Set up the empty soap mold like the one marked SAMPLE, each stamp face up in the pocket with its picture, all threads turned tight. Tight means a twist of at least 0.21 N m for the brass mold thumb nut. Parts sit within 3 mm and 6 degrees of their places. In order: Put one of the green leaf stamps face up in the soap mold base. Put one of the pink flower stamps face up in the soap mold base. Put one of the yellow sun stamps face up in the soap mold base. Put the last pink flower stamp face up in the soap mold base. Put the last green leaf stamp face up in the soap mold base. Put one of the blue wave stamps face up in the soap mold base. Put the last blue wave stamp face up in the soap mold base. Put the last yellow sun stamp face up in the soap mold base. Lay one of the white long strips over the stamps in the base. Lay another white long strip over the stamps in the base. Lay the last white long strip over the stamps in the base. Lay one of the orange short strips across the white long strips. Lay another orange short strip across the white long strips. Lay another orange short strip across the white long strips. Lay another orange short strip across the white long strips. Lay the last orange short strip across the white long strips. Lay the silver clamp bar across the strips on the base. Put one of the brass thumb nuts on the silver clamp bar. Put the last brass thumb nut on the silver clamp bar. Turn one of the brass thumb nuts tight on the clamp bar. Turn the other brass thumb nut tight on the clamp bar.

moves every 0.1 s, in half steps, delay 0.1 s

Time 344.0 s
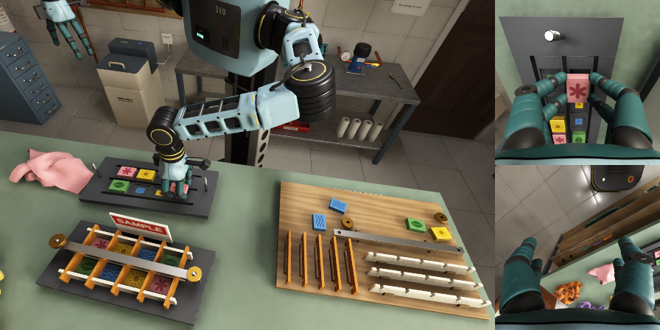C549 R369597456500600500579500439112t519434631i519566631m481566631r481434631e381558530 L463644357500600501488501401028t518523630i519478631m481478631r481523631e536563358

L507504494482500494500
L507506494482500494500
L505510497
L504514499
L502516501
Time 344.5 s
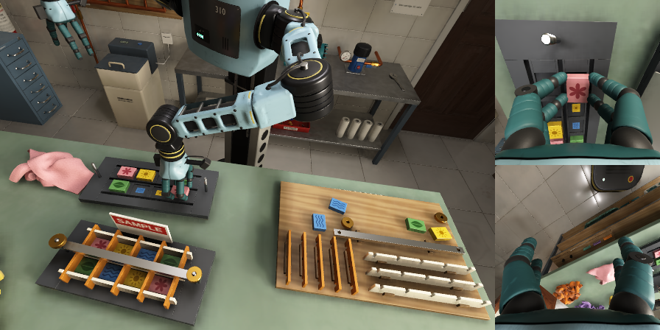C549 R369597456500600500579500439112t519434631i519566631m481566631r481434631e381558530 L464645356503600492488493401028t518523630i519478631m481478631r481523631e534562358

L500512502
L499508504
hold
L499502504
L500502502507500504500
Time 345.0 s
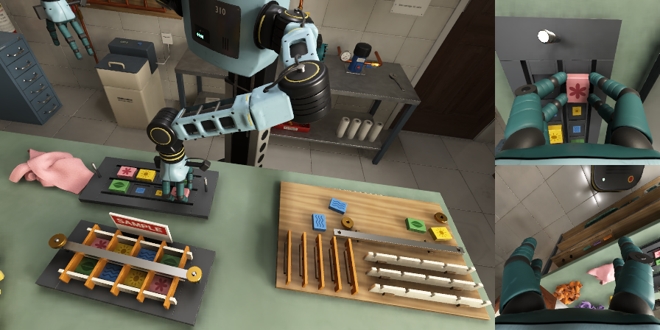C549 R369597456500600500579500439112t519434631i519566631m481566631r481434631e381558530 L464647356503600492488493401028t518523630i519478631m481478631r481523631e533563358

L502502500512500507500
L505504497514500509500
L505504497512500507500
hold
L504500499505500503500
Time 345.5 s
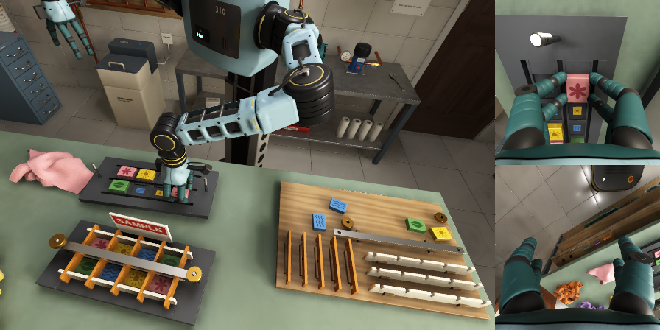C549 R369597456500600500579500439112t519434631i519566631m481566631r481434631e381558530 L464648356499600499488499401028t518523630i519478631m481478631r481523631e535564358

L502500500
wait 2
L502498501t500493498i500512496m500512496r500487496
Lt500498500i500504499m500504499r500496499
L502496501t500501500i500499500m500499500r500501500
L502494501t500503500i500497500m500497500r500503500e496492499
L502484501t500505500i500495500m500495500r500505500
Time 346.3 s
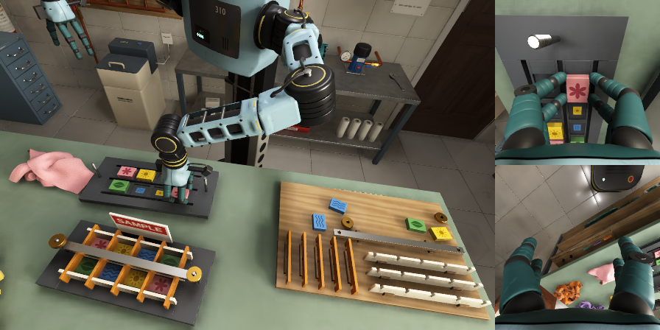C549 R369597456500600500579500439112t519434631i519566631m481566631r481434631e381558530 L464648356498600501488500401031t518524631i519477631m481477631r481524631e536565358

L502472501t500512500i500487500m500487500r500512500
L504452501t500509500i500490500m500490500r500510500
L510436500r500507500
L536416498
L567404495t500500501
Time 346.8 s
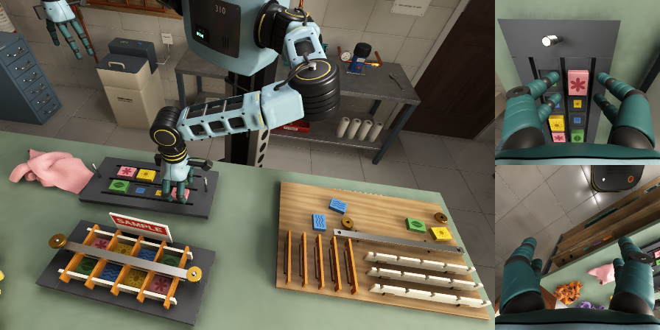C549 R369597456500600500579500439112t519434631i519566631m481566631r481434631e381557530 L464642356498600501488500401053t518535630i519466631m481466631r481534631e538561358

L608408489500502500500
L643420487500504498500
L667442484
L679458485501504498500
L685474483
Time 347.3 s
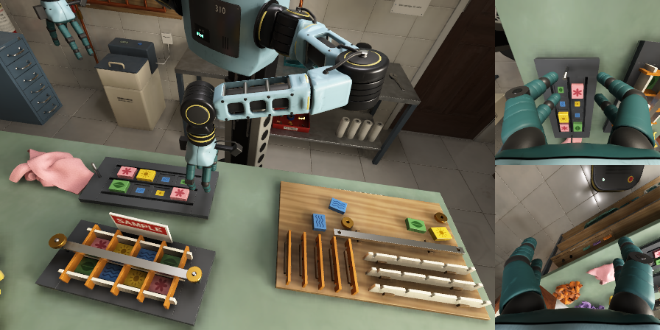C549 R369597456500600500579500439112t519434631i519566631m481566631r481434631e381557530 L484625353497600500487499401053t518535631i519465631m481465631r481535631e561558363

L687486485501504498500
L689496485501504496500e626556625
L689502485501504496500e604560628
L689508485501504496500e584560630
L687512485e567550628
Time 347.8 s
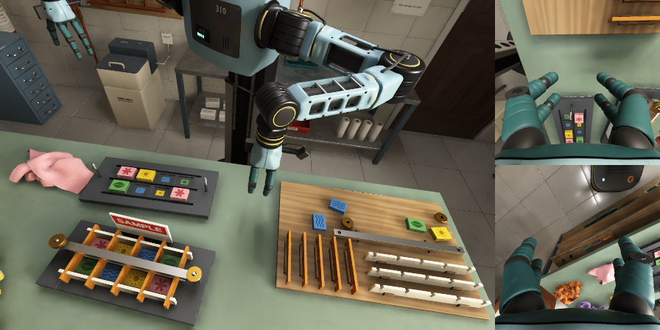C549 R370597456500600500579500439112t519434631i519566631m481566631r481434631e381557530 L521621349497600500485499401053t518535631i519465631m481465631r481535631e590567385

L687516485501504496500e551542622
L689520485e536534609
L689524485499504496500e524526595
L689526485e517516580
L689530485499504496500e511510563
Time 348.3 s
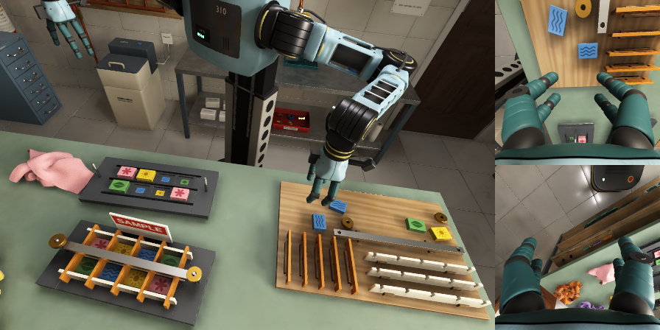C549 R370597456500600500579500439112t519434631i519566631m481566631r481434631e381557530 L557624345498600500482500402053t518535631i519465631m481465631r481535631e601576408

L689532485e507506548
L687534485499504496500e504500528
L687538485e502498510
L687542485499504496500e500496490
L684546486e496498476
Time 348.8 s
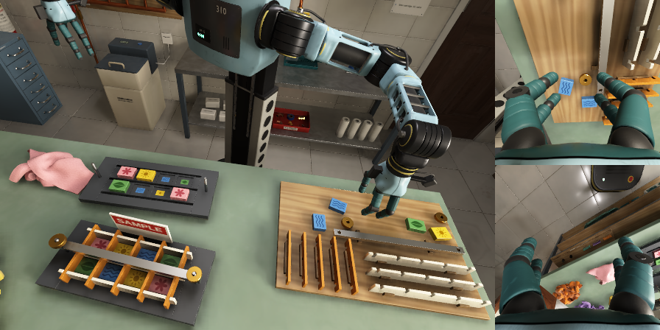C549 R370597456500600500579500439112t519434631i519566631m481566631r481434631e381557530 L594631341498600500480500402053t518535631i519465631m481465631r481535631e602577417

L671548487e493498461
L652548489499502494500e490500449
L621548492
L589544496497502495500
L555530497
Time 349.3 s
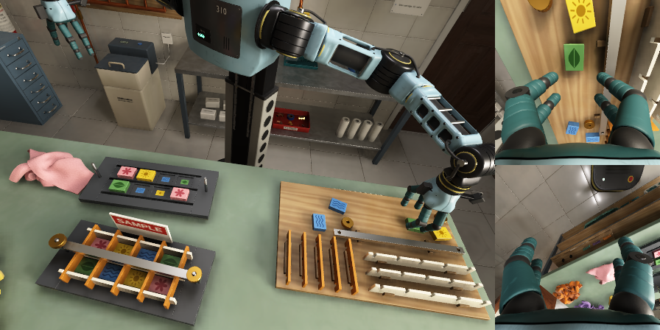C549 R370597456500600500579500439112t519434631i519566631m481566631r481434631e381557530 L625641338498600501478500402053t518535631i519465631m481465631r481535631e601577409

hold
hold
hold
hold
hold
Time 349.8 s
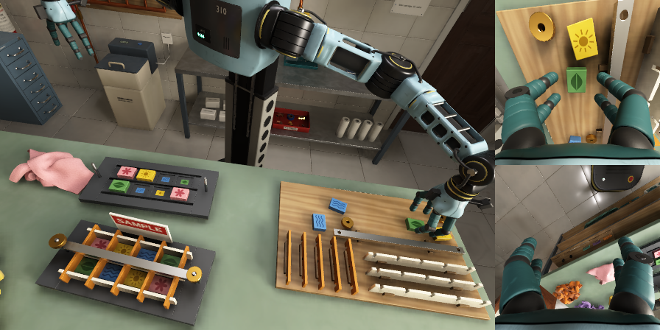C549 R370597456500600500579500439112t519434631i519566631m481566631r481434631e381557530 L632644337500600500478500403053t518535631i519465631m481465631r481535631e599577406

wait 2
L499498504
L497498505
hold
L499498502
hold
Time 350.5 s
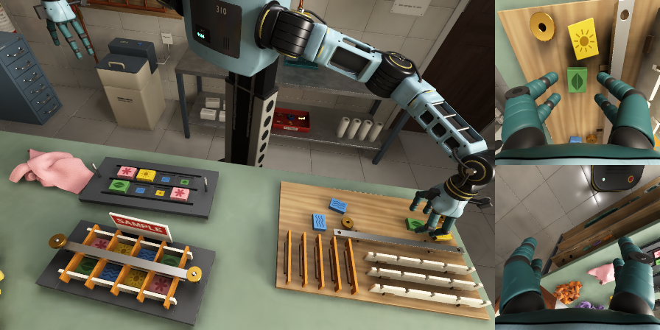C549 R370597456500600500579500439112t519434631i519566631m481566631r481434631e381557530 L632644338500600499478500403053t518535631i519465631m481465631r481535631e600577406

hold
L500514502t500495500i500505500m500505500r500495500
L500530502502500500500
L500536502t500495500i500505500m500505500r500495500
L500530502t500494500i500505500m500505500r500495500
L500518502500500500500t500494500i500505500m500505500r500495500
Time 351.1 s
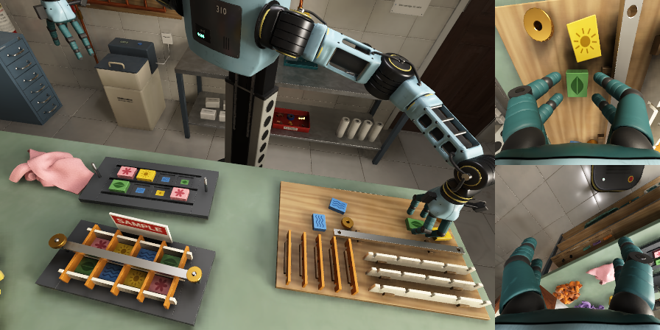C549 R370597456500600500579500439112t519434631i519566631m481566631r481434631e381557530 L632649338500600500478500403044t518530632i519470631m481469631r481531631e599578405

Lt500494500i500505500m500505500r500495500
Lt500494500i500505500m500506500r500495500
Lt500494500i500505500m500506500r500495500
Lt500499500i500502500m500506500r500495500
L499496502i500500499m500501500r500495500
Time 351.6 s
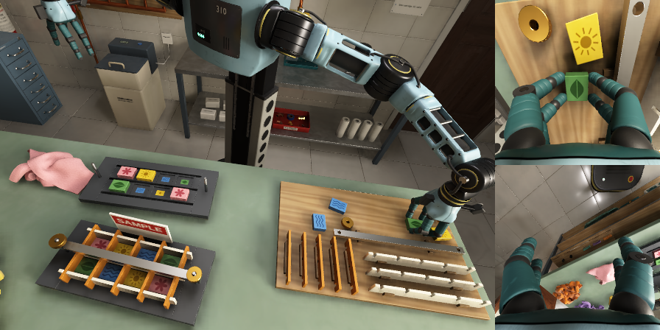C549 R370597456500600500579500439112t519434631i519566631m481566631r481434631e381557530 L632650338500600500478500403031t518522632i519475631m481476632r481524631e599578404

L493480504t500495498i500505499m500505498r500496499
L481460505t500490497i500512497m500511496r500491497
L447444510t500487496i500518495m500518494r500485495e515494546
L414438518500498500500t500487496i500518495m500518494r500484495e517496562
L378438524e515498566
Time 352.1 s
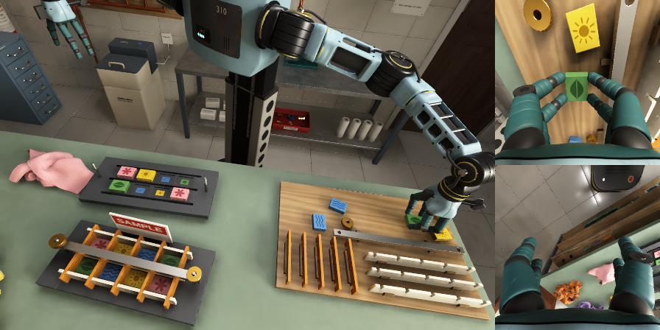C549 R370597456500600500579500439112t519434631i519566631m481566631r481434631e381557530 L628645338500600500478500403029t518521631i519476631m481477631r481522631e600577407

L355440530e511500565
L339446533500496502500r500485495e507500550
L331450533e505498538
L329456534e502498518
L329458534503496503500e501500504
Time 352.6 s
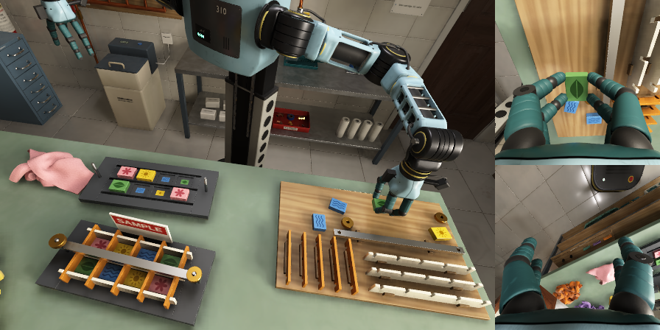C549 R370597456500600500579500439112t519434631i519566631m481566631r481434631e381557530 L599634344501600499480499402028t518521631i519476631m481477631r481522631e602577420

L330462536e500500490
L327464534e497500470
L327468534502498501500e495496454
L325470535502496501500e491494434
L325474535e484486415
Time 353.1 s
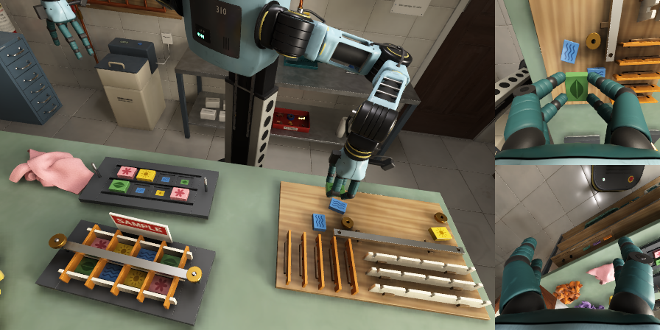C549 R370597456500600500579500439112t519434631i519566631m481566631r481434631e381557530 L565627350501600500482500402028t518521631i519476631m481477631r481522631e602576417

L325476535e479482402
L327480534501498504500e463472383
L327482534501496504500e450462372
L326486537
L326490537500496502500
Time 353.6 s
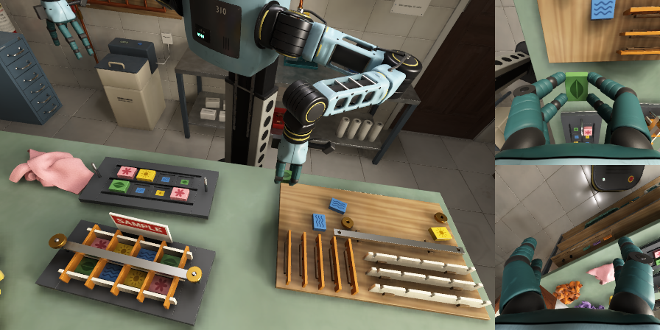C549 R370597456500600500579500439112t519434631i519566631m481566631r481434631e381557530 L530622356501600500484500401028t518521631i519476631m481477631r481522631e597572397

L326496537
L326500537500496502500
L325510535e348440384
L325520535501496504500e331448402
L329534534e324462422
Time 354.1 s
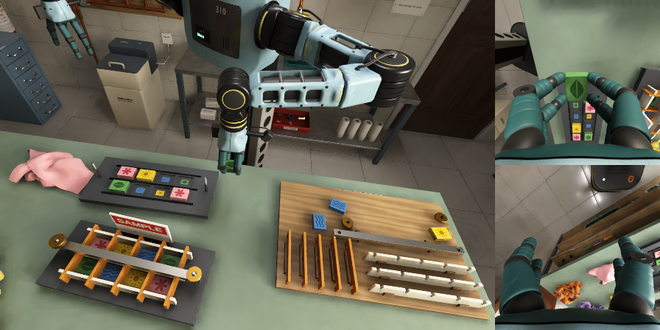C549 R369597456500600500579500439112t519434631i519566631m481566631r481434631e381558530 L496623362501600500486500401028t518521631i519476631m481477631r481522631e574560370

L337550534e322484443
L361572530499498504500e345506462
L390586524499498504500
L430588516
L463578509
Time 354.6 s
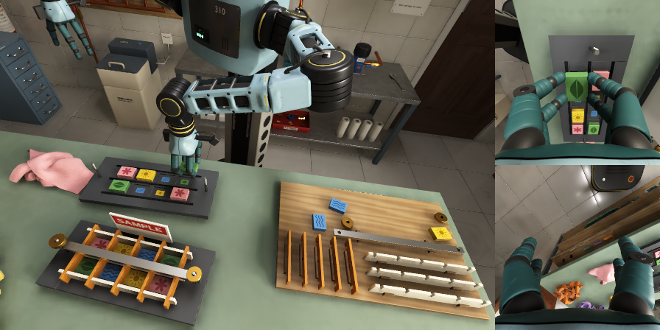C549 R369597456500600500579500439112t519434631i519566631m481566631r481434631e381558530 L468635368501600501488501401028t518521631i519476631m481477631r481522631e542557358

L486554503
hold
L500510500
hold
hold
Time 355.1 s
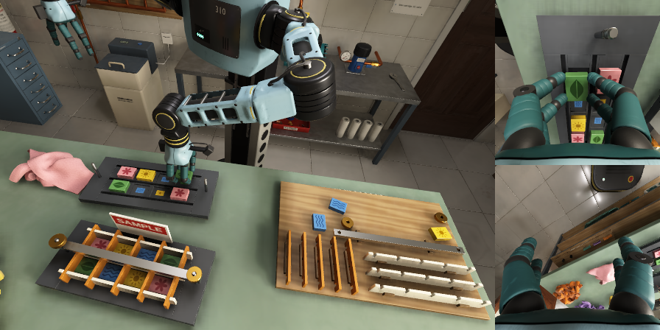C549 R369597456500600500579500439112t519434631i519566631m481566631r481434631e381558530 L464643369500600500488500401028t518521631i519476631m481477631r481522631e535561358

L501508498506500492500
L503516495513500487500
L503520495515500486500
L501518498
L501514498
L501508498
